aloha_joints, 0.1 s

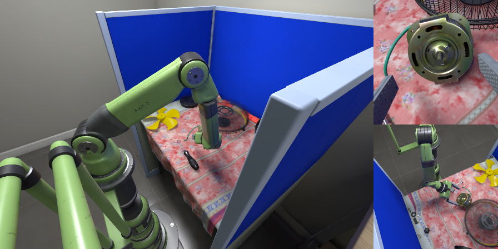R joints 22 55 114 79 55 1, 438 8 81, 43 61 -66, 81 -59 -2, 104. Camera 47 -410 646, 42 63 -65, 83 -56 0
[0.384, 0.956, 1.998, 1.383, 0.953, 0.021, 1.00]

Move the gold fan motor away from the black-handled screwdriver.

[0.290, 0.964, 1.979, 1.578, 0.879, 0.043, 1.00]
